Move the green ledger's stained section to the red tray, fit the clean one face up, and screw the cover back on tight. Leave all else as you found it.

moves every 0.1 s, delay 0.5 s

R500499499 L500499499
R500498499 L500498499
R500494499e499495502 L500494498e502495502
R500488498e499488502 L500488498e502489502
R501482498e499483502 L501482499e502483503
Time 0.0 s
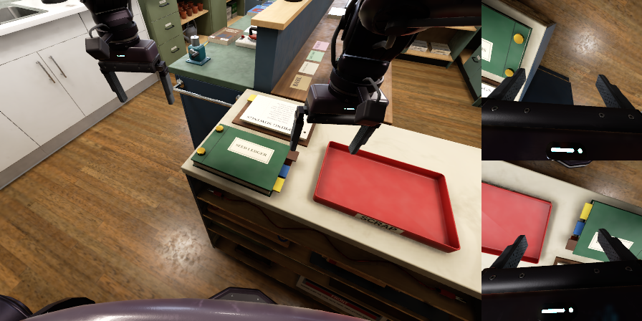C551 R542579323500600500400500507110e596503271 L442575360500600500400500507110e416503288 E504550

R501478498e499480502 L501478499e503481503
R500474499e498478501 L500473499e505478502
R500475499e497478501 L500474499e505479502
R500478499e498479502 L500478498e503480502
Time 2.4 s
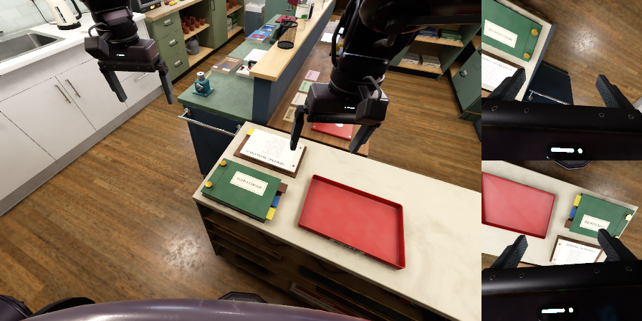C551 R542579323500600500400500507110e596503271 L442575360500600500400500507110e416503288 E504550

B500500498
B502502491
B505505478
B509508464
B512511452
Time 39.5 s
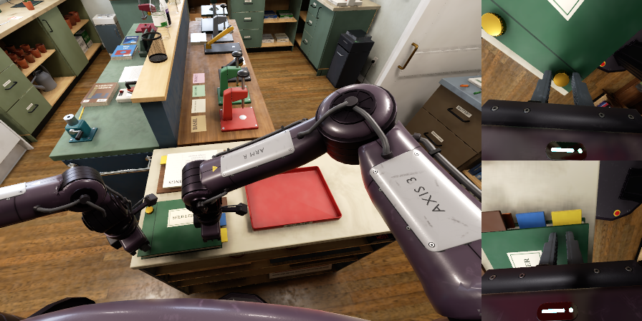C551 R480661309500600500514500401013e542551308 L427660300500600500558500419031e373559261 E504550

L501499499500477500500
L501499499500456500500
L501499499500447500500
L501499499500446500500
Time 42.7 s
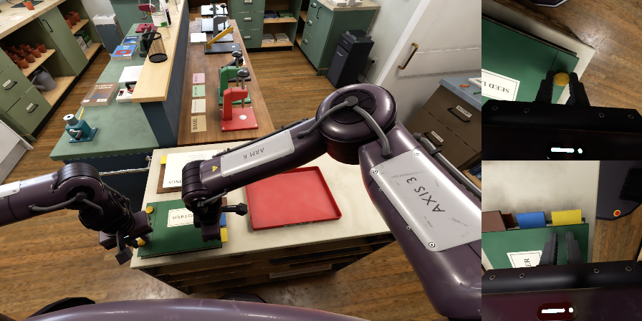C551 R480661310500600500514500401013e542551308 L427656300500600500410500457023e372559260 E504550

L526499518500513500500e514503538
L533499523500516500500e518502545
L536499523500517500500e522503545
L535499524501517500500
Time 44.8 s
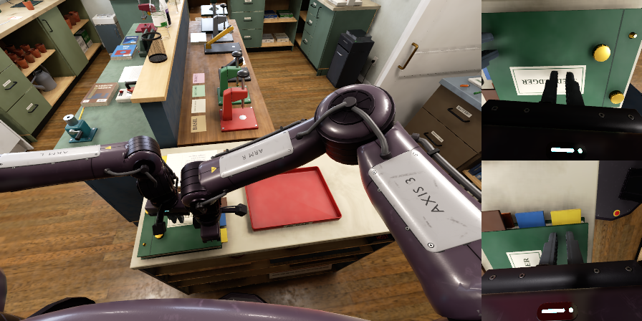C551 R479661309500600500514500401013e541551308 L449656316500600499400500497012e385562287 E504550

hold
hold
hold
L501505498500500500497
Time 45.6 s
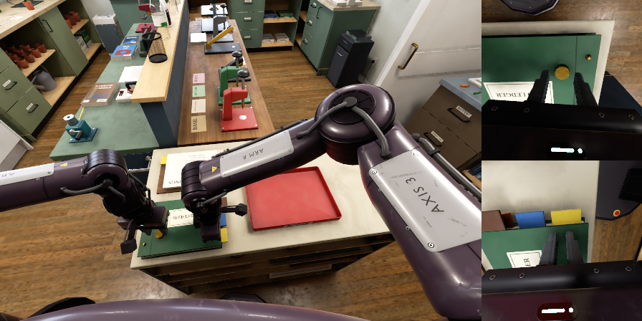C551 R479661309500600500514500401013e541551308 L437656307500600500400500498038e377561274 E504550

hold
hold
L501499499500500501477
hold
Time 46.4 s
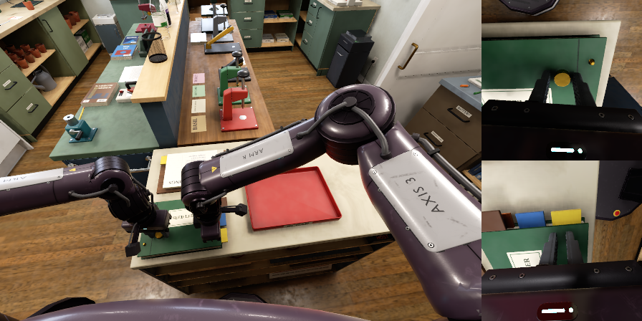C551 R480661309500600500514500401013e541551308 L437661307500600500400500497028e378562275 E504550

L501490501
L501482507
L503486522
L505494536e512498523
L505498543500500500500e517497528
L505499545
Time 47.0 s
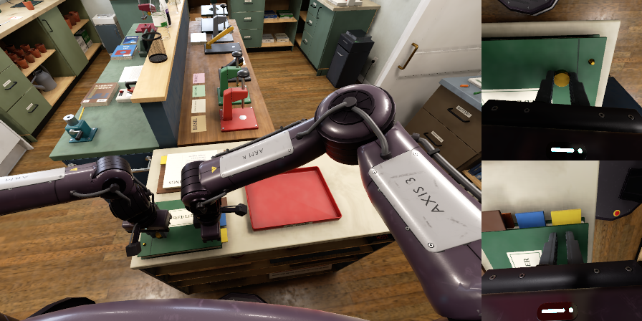C551 R480661309500600500514500401013e541551308 L437661307499600500400499498023e378562275 E504550

L505499544
L505500542
L504507535
L503515526
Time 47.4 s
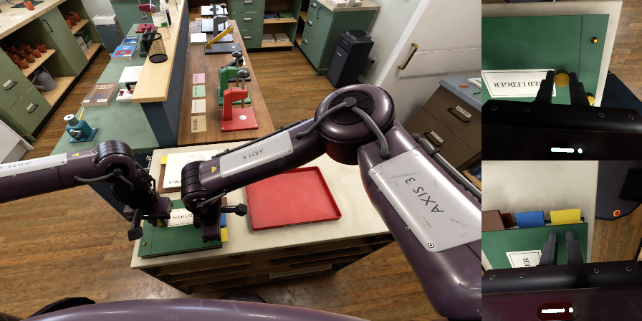C551 R480662309500600500514500401013e541551308 L438656319499600500400499497023e382561283 E504550

L502523514
L501527503
L501521498
L501512498501500500510
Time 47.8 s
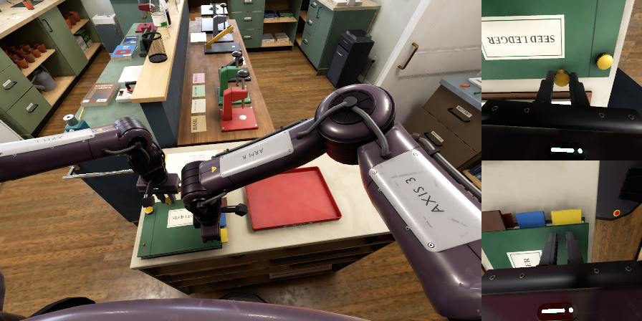C551 R479661309500600500514500401013e541551308 L440657338500600500400500497023e390562293 E504550

L501505499
hold
hold
hold
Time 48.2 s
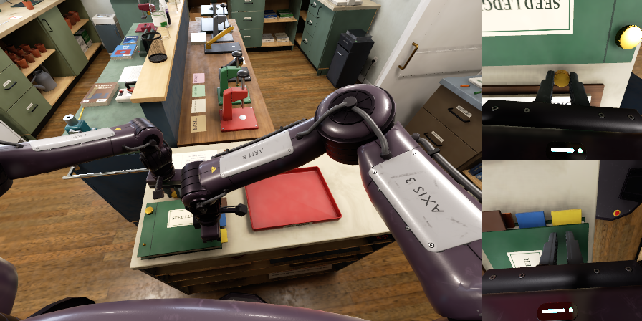C551 R479661309500600500514500401013e541551307 L440667343499600500400499497023e394566296 E504550

hold
hold
hold
L501489499e500494501
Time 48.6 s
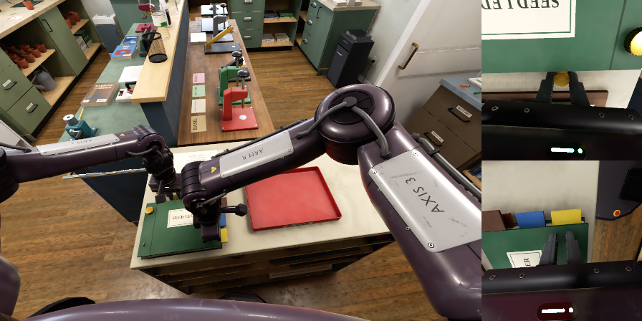C551 R479661309500600500514500401013e541551308 L440669344500600500400500497025e394567296 E504550

L501478499500503500500e498489500
L500467498500517500500e495483498
L499462496500533500503
L495472493500543500500
L492486490499548500504
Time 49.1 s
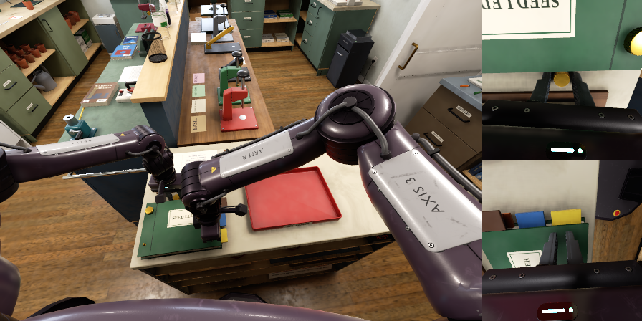C551 R479661309500600500514500401013e541551308 L440668343500600500400500498033e394566296 E504550

L489494488499550501500
L488495487500551501500e492491492
L489496487500551500500e491491491
L489496487500551500503e491494489
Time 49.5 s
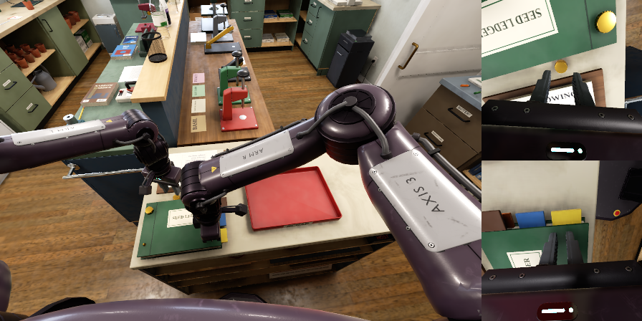C551 R479661309500600500514500401013e541551308 L439654342500600501408500540036e390559293 E504550

L489497487500551500500e492496489
L489496487500551500500e491496488
L489496487500551500500e491496487
L489496487500551501504e493497489
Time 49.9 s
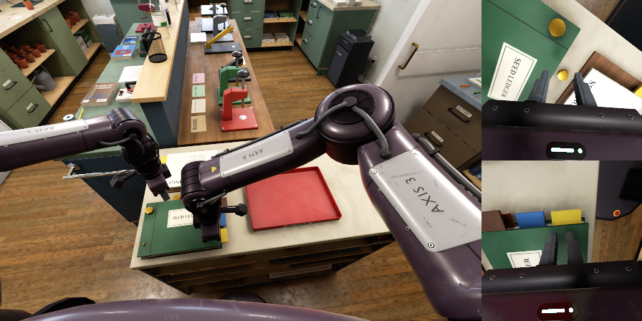C551 R479662309500600500514500401013e541551308 L434652337500600500462500593037e386555289 E504550

L489496487500550501500e493498488
L489496488500547500500e493497488
L492497491500537500500
L495498493500525500500
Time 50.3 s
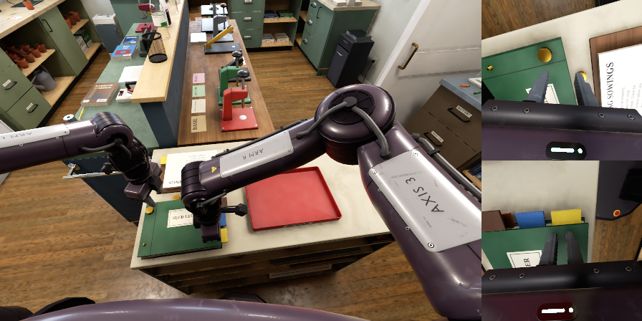C551 R479662309500600500514500401013e541551308 L429651332500600500538500593040e382553282 E504550

L498499496500512500500
hold
hold
L501500499500508501500
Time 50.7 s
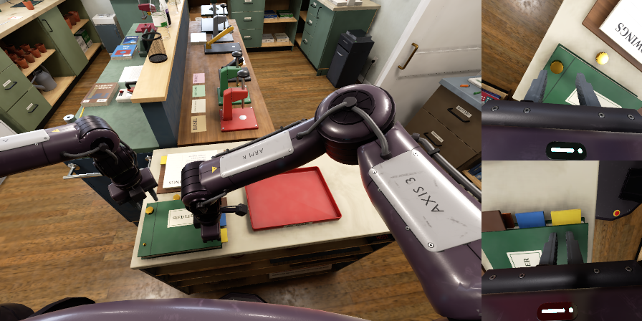C551 R479662309500600500514500401013e541551308 L424651328500600500588500548044e379553277 E504550

L501501499500518501500
L501503499500529500500
L501505499500538500497
L501506498500543500500
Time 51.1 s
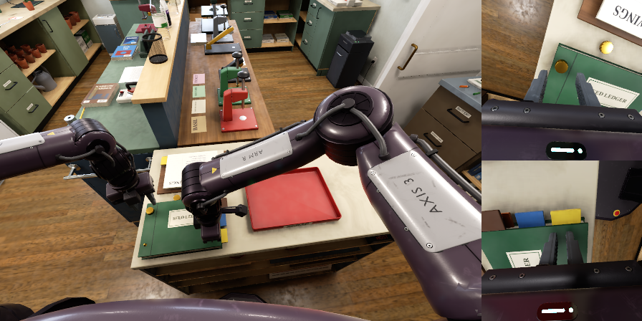C551 R479662309500600500514500401013e541551308 L423650327500600500592500539044e378553276 E504550

L501506499500545500500e504497506
L501505499500546500500
L501505499500546500500
L501506499500546500500
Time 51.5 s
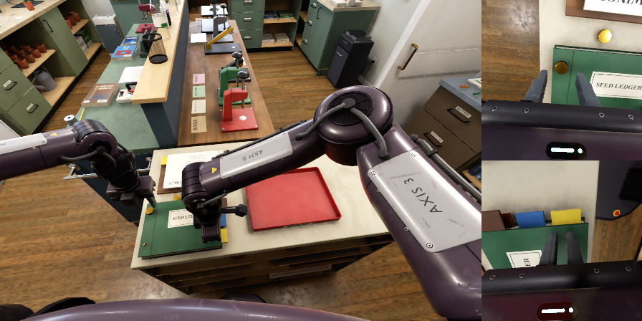C551 R480662309500600500514500401013e541551308 L423652327500600500600500498044e379554277 E504550

L500506499500546500497e500505501
L501505499500545500500e500504501
L501505499500544500500e502501504
L501506499500544500500e503499505
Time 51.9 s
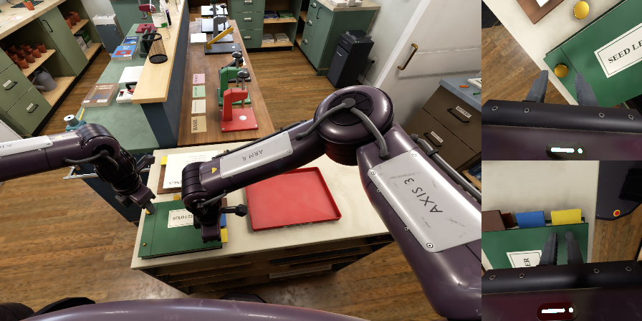C551 R480662309500600500514500401013e541551308 L423655327500600500575500434041e379553278 E504550

L501507498500544500496e503500505
L501507499500541500500e504499507
L501506499500537500500
L501503499500522500500
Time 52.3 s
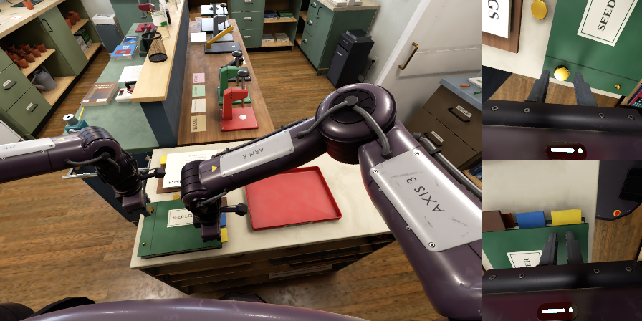C551 R480661309500600500514500401013e542551308 L423657327500600500516500401038e380553279 E504550

L500500498500507500500
L501499499
hold
L501499499500500500478
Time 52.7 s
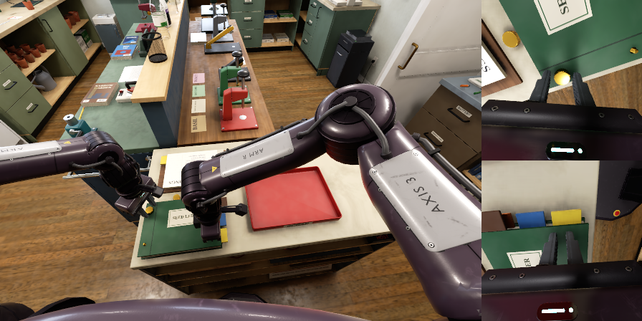C551 R480662309500600500514500401013e541551308 L423661327500600500456500410034e381553280 E504550

hold
hold
hold
hold
hold
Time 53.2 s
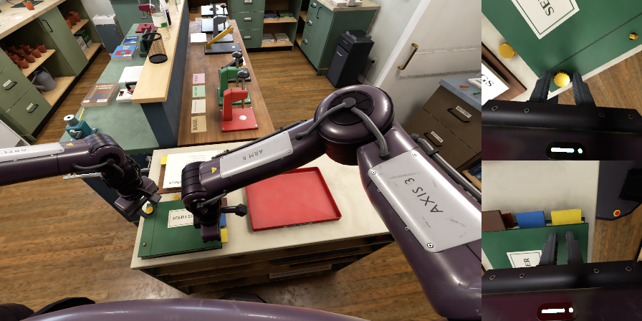C551 R480662309500600500514500401013e541551308 L423661327500600500450500414034e381553280 E504550

L501499499501496500500
L501499499501475500500
L501499499500453500500
L501499499500443500500
L501499499500442500500
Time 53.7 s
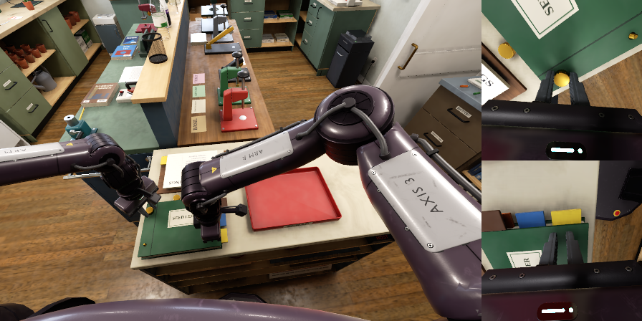C551 R480662309500600500514500401013e541551308 L423661327500600500450500413023e381553280 E504550

L501499499500442500500e500503502
L501499499500441500500
L501499499500441500500
L501499499500441500500
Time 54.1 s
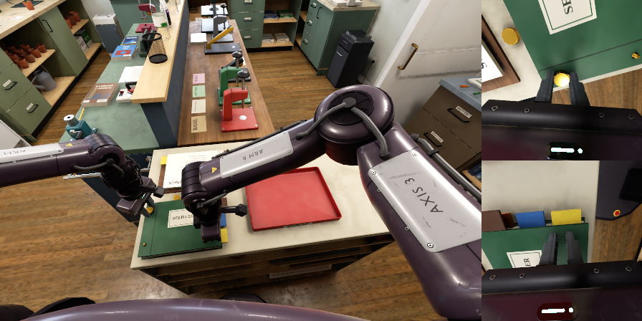C551 R480662309500600500514500401013e541551308 L423661327500600500495500400023e380555280 E504550

L501499498500442500500e500502501
L501499498500442500500
L501499498500442500500
L502499498500442500500
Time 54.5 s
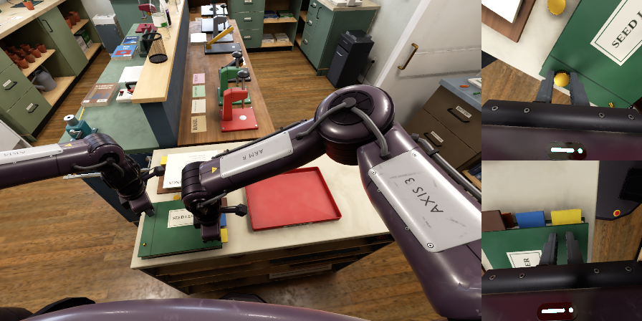C551 R480662309500600500514500401013e541551308 L423661327500600500575500434023e380557279 E504550

L502499498500441500500e501502502
L502499499500441500500
L502499499500442500500
L502499499500442500500
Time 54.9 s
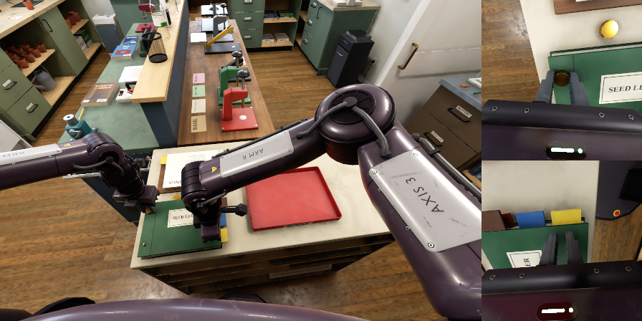C551 R480661309500600500514500401013e542551308 L423661327500600500599500516023e379558278 E504550

L502499499500441500500e501501502
L502499499500441500500
L502499499500441500500
L502499499500441500500
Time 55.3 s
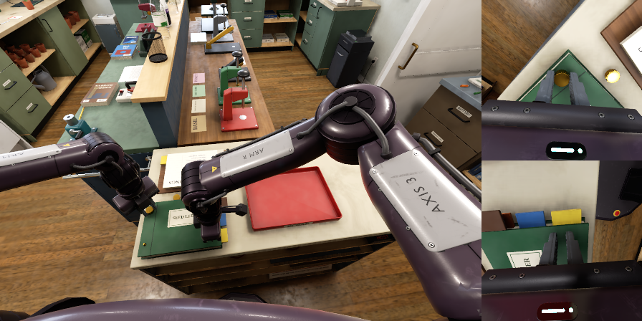C551 R480661309500600500514500401013e542551308 L423661327500600500549500587023e379559278 E504550

L502499499500442500500
L502499499500442500500e501500502
L502499499500441500500
L502499499500441500500
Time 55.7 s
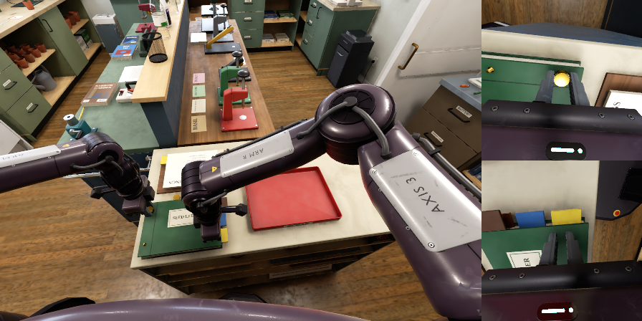C551 R480661309500600500514500401013e542551308 L423661327500600500463500593023e379560277 E504550

L501499500500441500500
L501499500500446500500
L501499500501466500500
hold
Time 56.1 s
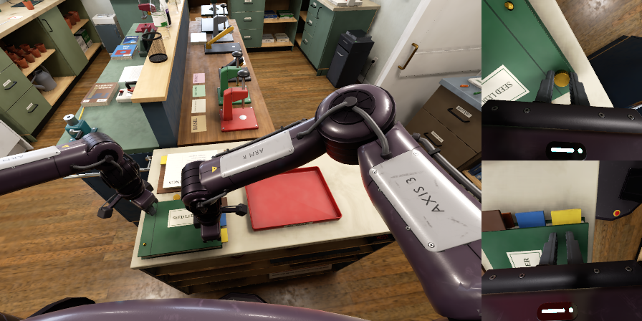C551 R480662309500600500514500401013e542551308 L423661327500600500405500530023e379561277 E504550

L501499499500498500500
hold
hold
L501499499500500500510
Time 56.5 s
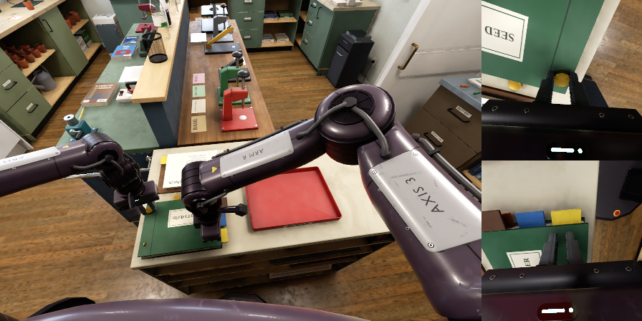C551 R480662309500600500514500401013e542551308 L423661327500600500413500451023e379563276 E504550

L501499499500500500508
hold
hold
hold
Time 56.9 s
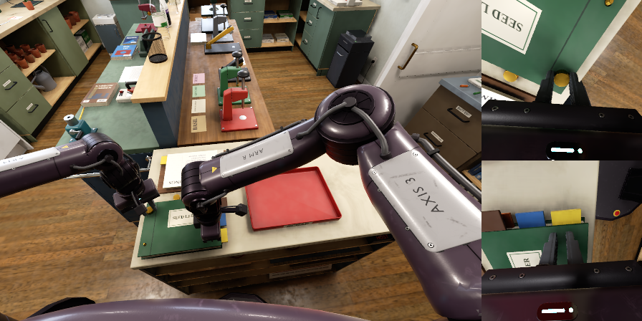C551 R480662309500600500514500401013e541551308 L423661327500600500415500447023e379563276 E504550

L501499499
L501499499500504501500
L501499499500525501500
L501499499500547500500e501496503
L501499499500557500500
L501499499500558500500
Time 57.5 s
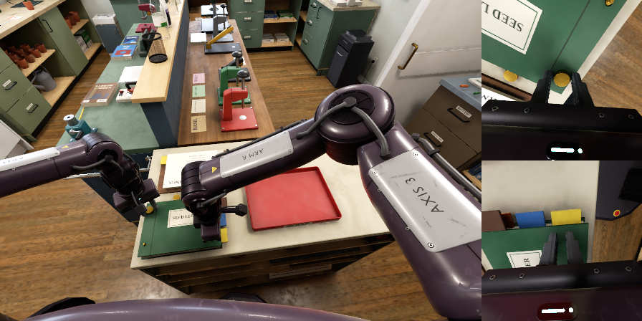C551 R480662309500600500514500401013e541551308 L423661327500600500415500447031e379563276 E504550

L500499499500558500500
L500499499500559500500e501495503
L501499499500559500500
L501499499500559500500
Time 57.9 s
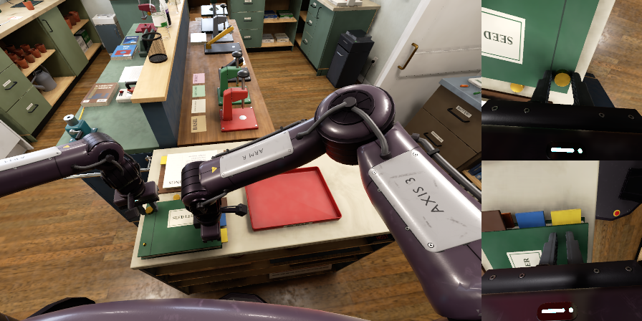C551 R480662309500600500514500401013e541551308 L423661327500600500400500492031e379561277 E504550

L501499499500559500500
L501499499500558500500
L501499499500558500500e501496503
L501499498501558500500
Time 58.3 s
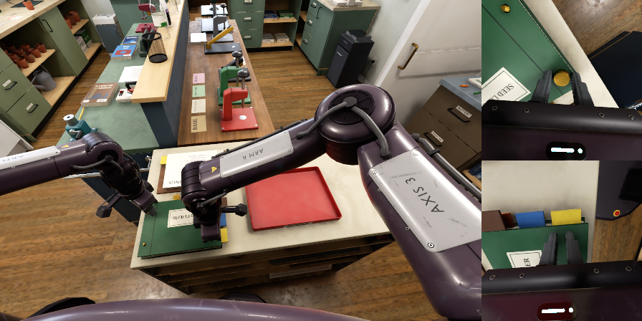C551 R480661309500600500514500401013e541551308 L423661327500600500431500573031e379560277 E504550

L501499499501559500500
L500499498500559501500
L501499499500558501500e502495505
L501499499500558500500
